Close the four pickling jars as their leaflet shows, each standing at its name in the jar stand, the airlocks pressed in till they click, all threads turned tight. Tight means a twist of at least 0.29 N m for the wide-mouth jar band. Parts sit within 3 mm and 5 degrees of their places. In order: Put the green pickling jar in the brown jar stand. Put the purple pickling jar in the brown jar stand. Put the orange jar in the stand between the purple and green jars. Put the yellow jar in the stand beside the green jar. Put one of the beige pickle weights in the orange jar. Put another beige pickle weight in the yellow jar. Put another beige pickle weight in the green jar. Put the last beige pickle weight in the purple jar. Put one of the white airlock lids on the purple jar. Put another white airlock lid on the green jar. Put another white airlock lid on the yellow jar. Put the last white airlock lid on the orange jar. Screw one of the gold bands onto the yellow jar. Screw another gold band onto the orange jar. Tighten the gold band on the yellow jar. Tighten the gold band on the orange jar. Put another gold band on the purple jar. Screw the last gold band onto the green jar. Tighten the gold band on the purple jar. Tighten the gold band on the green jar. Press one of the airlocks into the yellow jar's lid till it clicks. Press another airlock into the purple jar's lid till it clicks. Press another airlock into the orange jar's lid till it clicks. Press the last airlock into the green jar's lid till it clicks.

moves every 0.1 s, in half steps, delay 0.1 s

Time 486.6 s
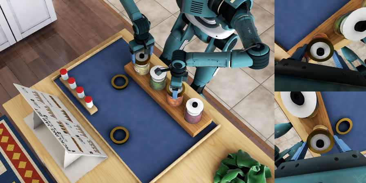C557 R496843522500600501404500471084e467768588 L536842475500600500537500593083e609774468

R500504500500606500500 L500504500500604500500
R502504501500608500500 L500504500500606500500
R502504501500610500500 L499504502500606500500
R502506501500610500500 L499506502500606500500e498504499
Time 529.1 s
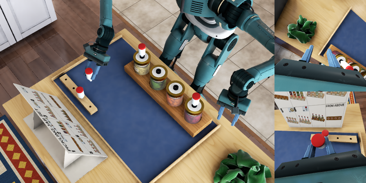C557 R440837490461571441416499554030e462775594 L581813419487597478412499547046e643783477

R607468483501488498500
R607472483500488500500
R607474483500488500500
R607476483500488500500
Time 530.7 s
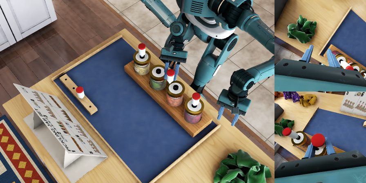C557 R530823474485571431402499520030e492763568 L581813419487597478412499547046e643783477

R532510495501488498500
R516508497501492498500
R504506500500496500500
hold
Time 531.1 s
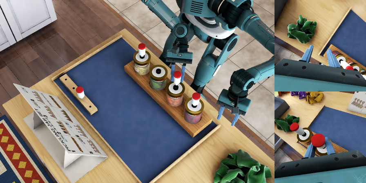C557 R534825474490571430401499514030e493764566 L581813419487597478412499547046e643783477

R500500500
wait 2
R500508500
R498518499
R498522499
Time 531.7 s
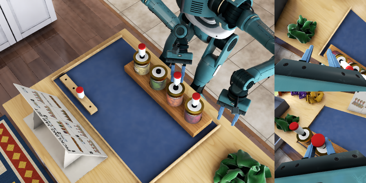C557 R534827474490571430401499514030e493765566 L581813419487597478412499547046e643783477

R500520500
R502520501
R500520500
R500520500
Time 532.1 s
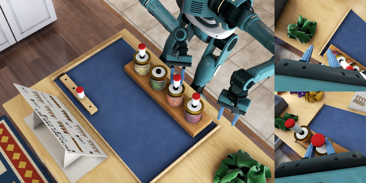C557 R534831474490571430401499514030e493768565 L581813419487597478412499547046e643783477

R500518500
R499522502
R500526500
hold
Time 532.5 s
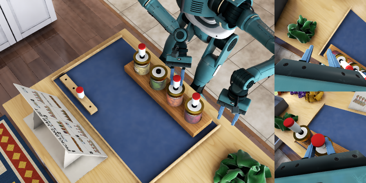C557 R534832474490570429401499514030e492768565 L581813419487597477412499547046e643783477

R500522500
R500512500
R502500501
R502498501
hold
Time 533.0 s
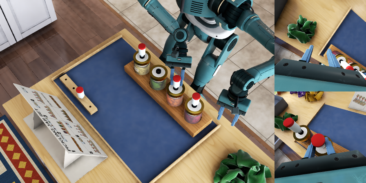C557 R534832473490571430401499514030e492768565 L581813419487597478412499547046e643783477

hold
hold
R499498502502500501516
hold
hold
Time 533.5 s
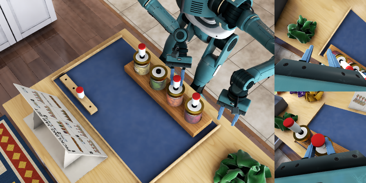C557 R534832474489571430401499514036e493768565 L581813419487597478412499547046e643783477

R500500500
R500498500
R500488500
R500476500
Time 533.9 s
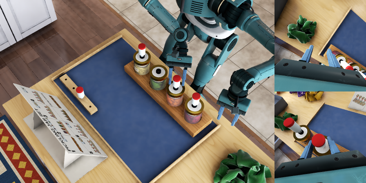C557 R534831474489571431401499514046e493767565 L581813419487597478412499547046e643783477

R500456500e501474509
R494442500e499466515
R470440501501502498500e486470520
R444450502501504498504
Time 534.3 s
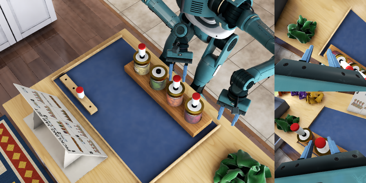C557 R532819474490571431401499514047e491761568 L581813419487597478412499547046e643783477

R415472504500508500500
R402496506502510501500
R397510506503510499500
R397518506503512499500
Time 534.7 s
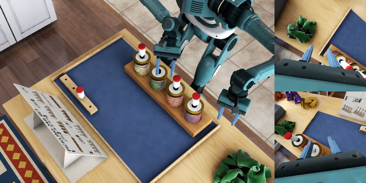C557 R514816475486572432402499520050e482761575 L581813419487597478412499547046e643783477

R398524504500512500500
R398528504500512500500e467514526
R400530505500512500500
R402530506502510501500
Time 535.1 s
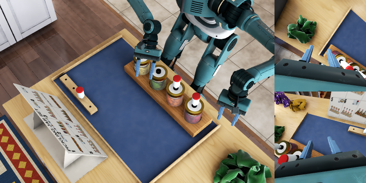C557 R492822476480573434404500528050e474765581 L581813419487597478412499547046e643783477

R402534506502510501500
R402534506500512500500
R402536506500512500500
R402536506499512502500
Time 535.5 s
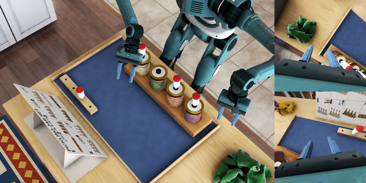C557 R471829478475573437407499536050e468772585 L581813419487597478412499547046e643783477

R402536506499512502500
R402536506500512500500
R402536506500510500500
R404536506497510501500
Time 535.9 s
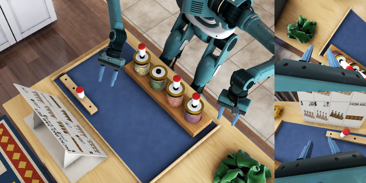C557 R449837480469573439410499544050e466780586 L581813419487597478412499547046e643783477

R406534505497512501500
R412532505499512502500
R426526504499512502500
R441520503497512501500
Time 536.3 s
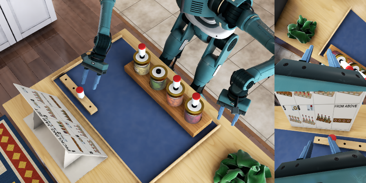C557 R430845482464572441414498551050e466788585 L581813419487597478412499547046e643783477

R459516502497510501500
R471514502497510501500
R485508501
R496504500500504500500
